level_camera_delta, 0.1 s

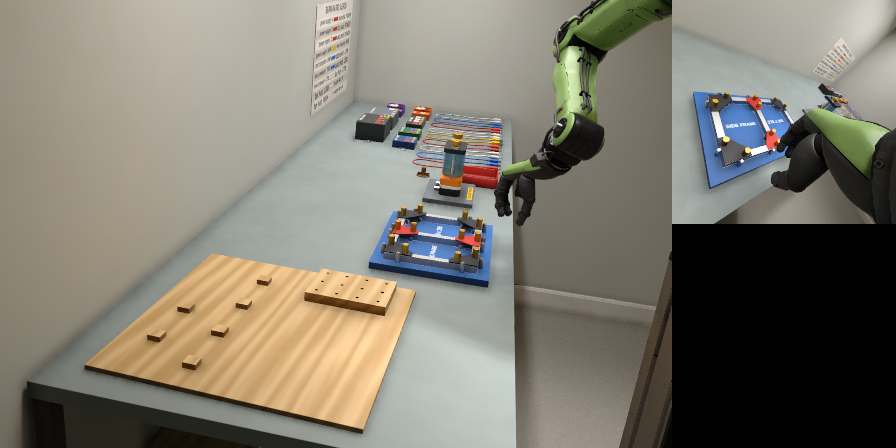R 382 453 1289, -1 100 8, -44 -7 90, 30, tips 15 24 125, 24 69 126, 6 69 126, -10 40 66. Base. Camera 592, 3 36 93, 100 -7 0

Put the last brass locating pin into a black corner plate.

done
